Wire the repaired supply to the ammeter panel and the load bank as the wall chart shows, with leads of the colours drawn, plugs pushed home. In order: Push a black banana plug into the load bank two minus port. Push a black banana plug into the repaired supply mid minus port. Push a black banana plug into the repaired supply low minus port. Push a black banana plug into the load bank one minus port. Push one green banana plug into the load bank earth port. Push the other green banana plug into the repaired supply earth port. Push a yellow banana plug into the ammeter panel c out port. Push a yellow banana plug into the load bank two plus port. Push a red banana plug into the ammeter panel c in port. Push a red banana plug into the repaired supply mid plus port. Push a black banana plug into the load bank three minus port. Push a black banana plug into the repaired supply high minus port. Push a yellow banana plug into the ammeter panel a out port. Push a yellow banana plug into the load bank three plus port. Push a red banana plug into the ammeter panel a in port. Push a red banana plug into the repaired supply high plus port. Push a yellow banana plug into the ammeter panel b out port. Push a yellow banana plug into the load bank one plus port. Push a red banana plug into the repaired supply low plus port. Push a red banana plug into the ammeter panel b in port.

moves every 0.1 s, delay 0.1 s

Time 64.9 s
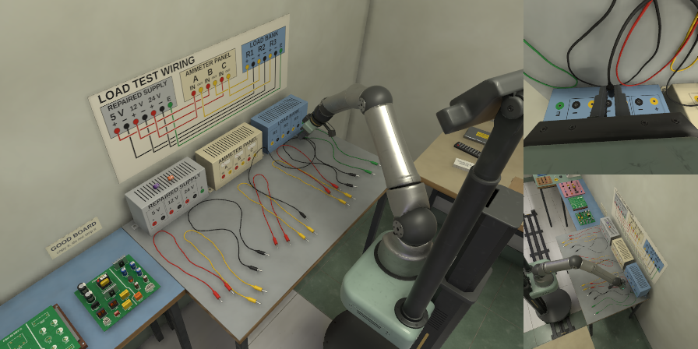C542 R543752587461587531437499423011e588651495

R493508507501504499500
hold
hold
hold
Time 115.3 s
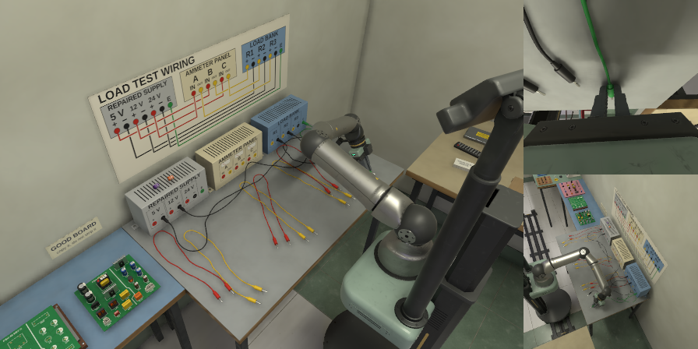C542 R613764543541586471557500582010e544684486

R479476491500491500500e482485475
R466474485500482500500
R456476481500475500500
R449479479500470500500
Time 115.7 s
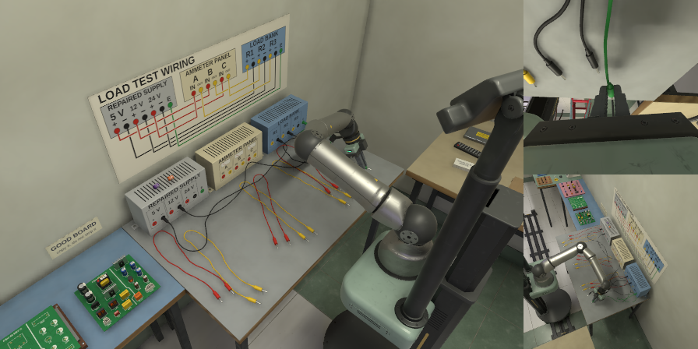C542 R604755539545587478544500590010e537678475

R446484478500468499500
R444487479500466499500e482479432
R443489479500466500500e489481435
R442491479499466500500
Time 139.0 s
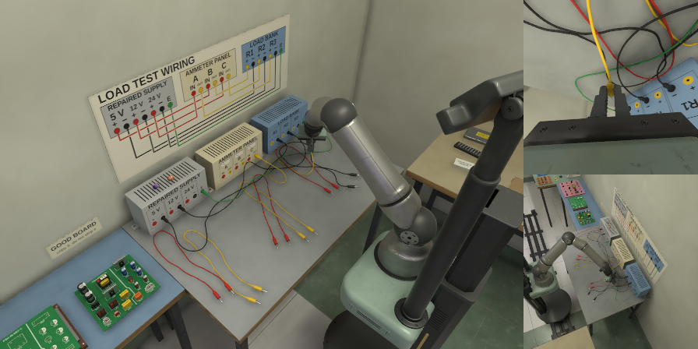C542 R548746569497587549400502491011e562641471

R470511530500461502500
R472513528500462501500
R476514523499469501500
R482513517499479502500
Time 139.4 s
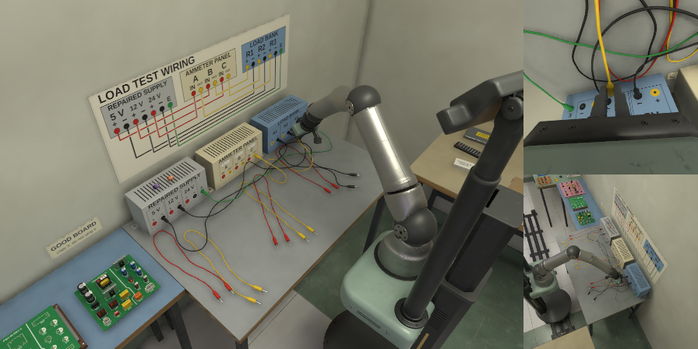C542 R535751582470587539422502438011e579650491

R488511511500488502500
R493508506500495501500
R497504502
R499502500
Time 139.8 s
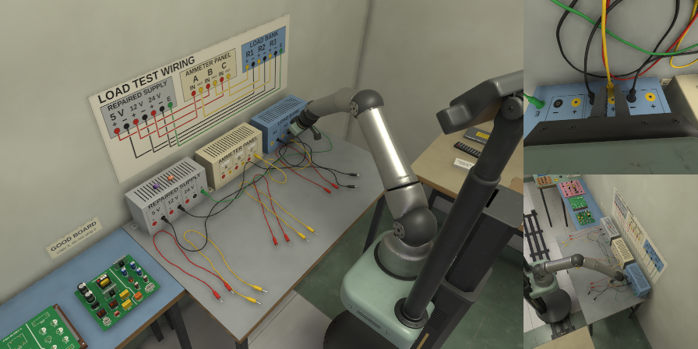C542 R531754586463587534433500426011e581655496

hold
hold
R498500501
R497500503501500501500
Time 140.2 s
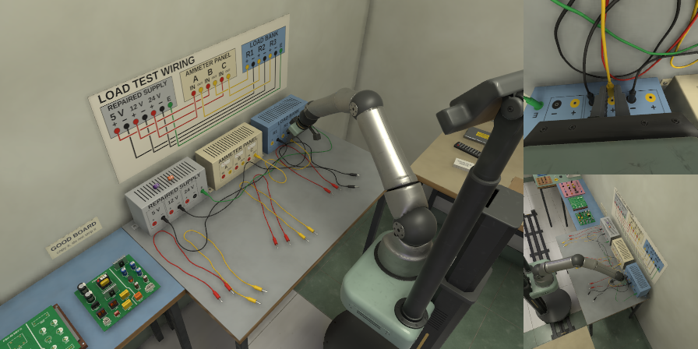C542 R530755587463587534432500426011e581656496

R496500504
R496500504
R496500503
hold
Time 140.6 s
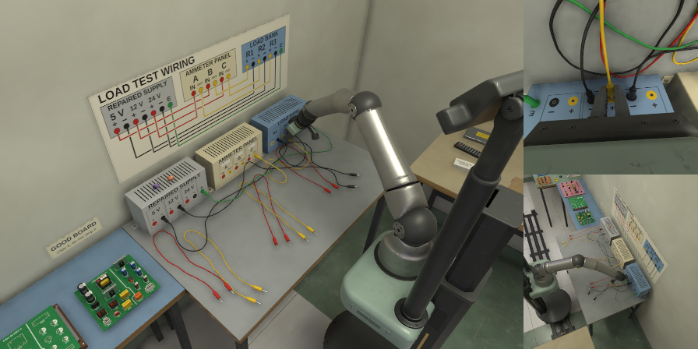C542 R529755588462586534432500426011e581657497

hold
R497500503
R494500506
R492500508
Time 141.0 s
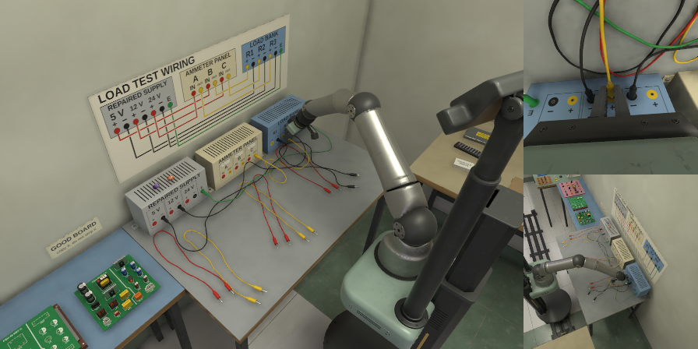C542 R528755589463586534433500426011e580658497

R492500507
R492500508
R492500508
R495500505
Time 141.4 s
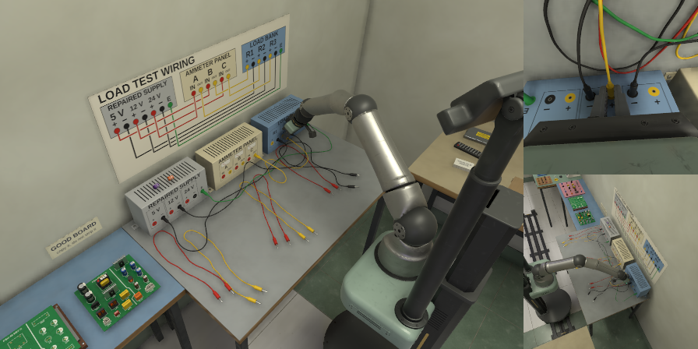C542 R526755590463587533433500426011e578660498

R498500502
hold
hold
R500500500500500500500
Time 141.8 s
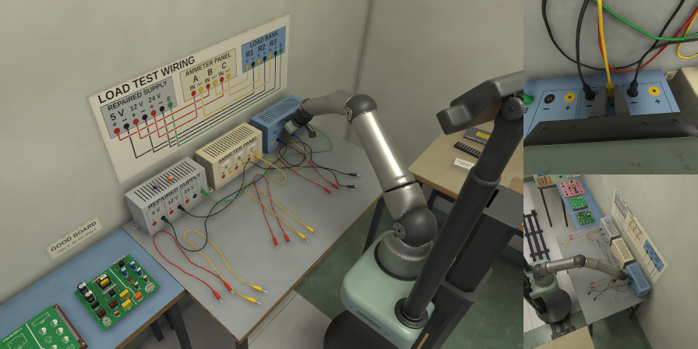C542 R526755590463586534433500426011e578660498

hold
hold
hold
R500500500500500500516
hold
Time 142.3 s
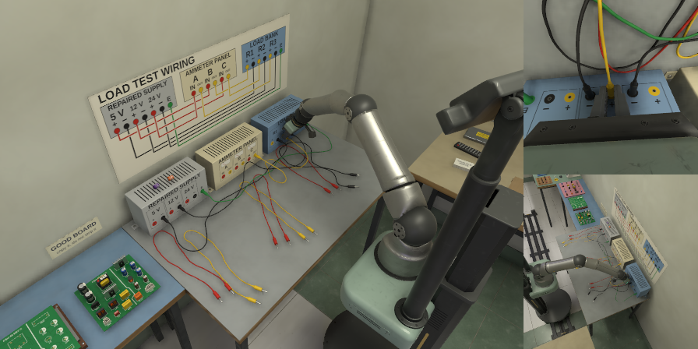C542 R526755590463587534433500426011e578660498

hold
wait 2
R501498499
R502495498
R505491495500501501500
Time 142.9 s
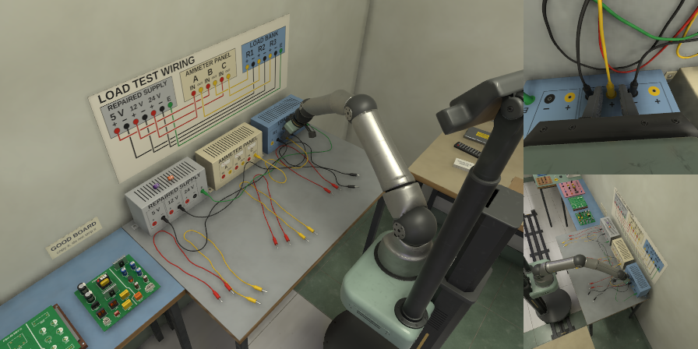C542 R526754590463587534433500426027e578660497

R508487492500503501500
R512483487501509500500
R515482482500516499500
R519484479499527499500
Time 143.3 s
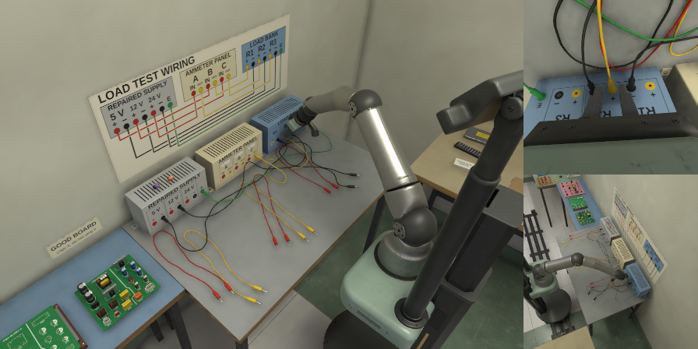C542 R531748586466586538425500433027e578649490

R522488477499536500500
R522491475500541500500
R524492474500543499500
R524494473500544499500
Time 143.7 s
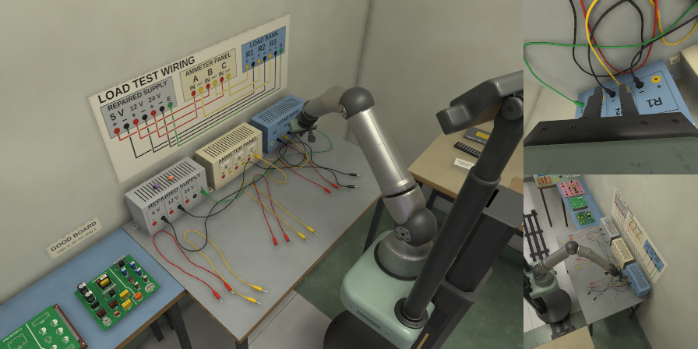C542 R540743575490587549402499482027e559643470

R524496472500545499500
R523498470500545499500
R523499468500545499500e454536470
R523501468500545499500
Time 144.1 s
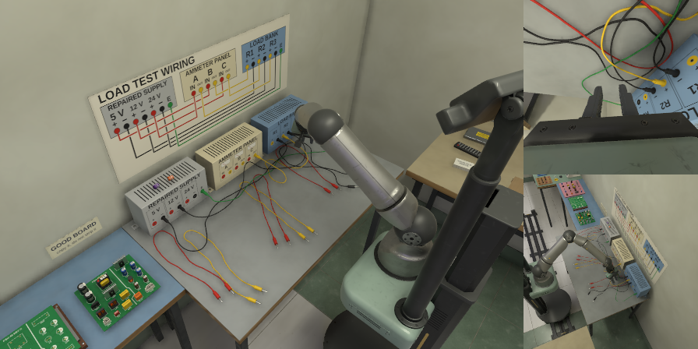C542 R551742562523587544412499548027e538654453

R521503467500545499500
R521505466500546499500
R519507465499546499500
R518509466499545499500
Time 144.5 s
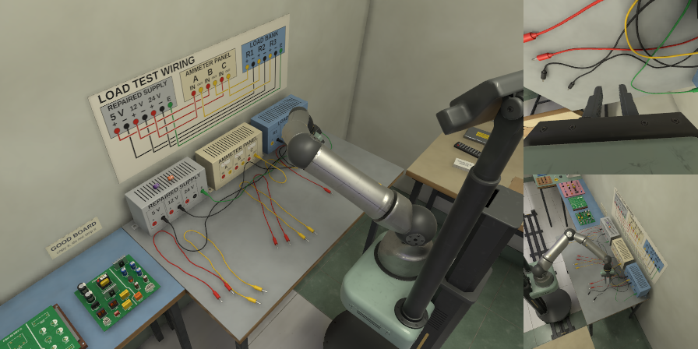C542 R560743549544587523455499589027e530664450

R518510466499545499500
R517512466499545499500
R515513468499545500500e500518517
R511513473499542500500
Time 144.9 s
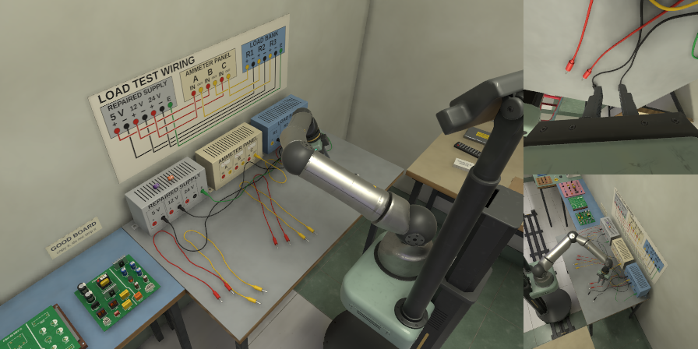C542 R568747535549587490522499598027e527672454

R508512478499537500500
R505509485500527500500
R503506491500517500500
R502504496499509500500
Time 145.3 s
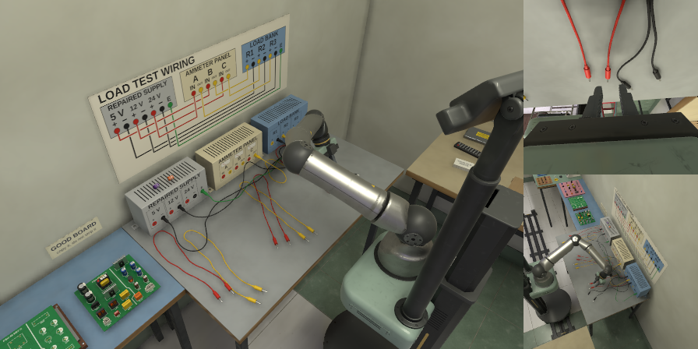C542 R572752524535587465571500570027e529677461

hold
R499500500500500500500
hold
R500500500
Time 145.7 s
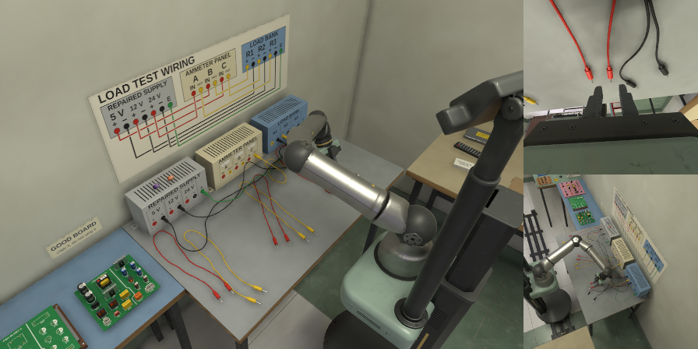C542 R572753524533586462575500566027e529678462

R501504499
R502510498
R503519496
R505527494
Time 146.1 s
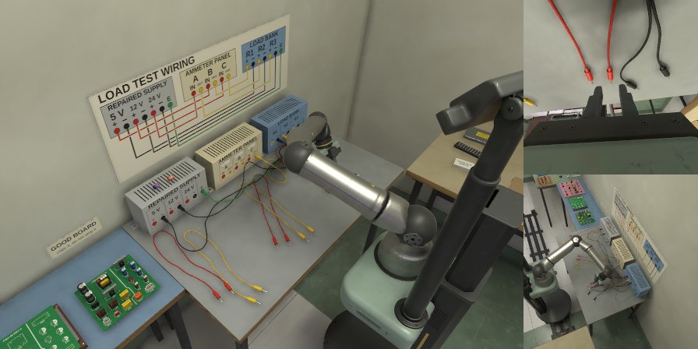C542 R573755523533587462575500566027e529678462

R505525494e496514501
R504518495e497511501
R502509497e498506500
R501503499
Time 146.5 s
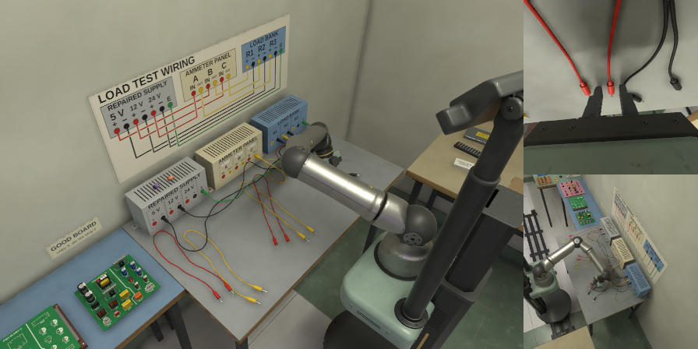C542 R575765521533586462575500566027e527684462

hold
hold
hold
R500501500500501500474
hold
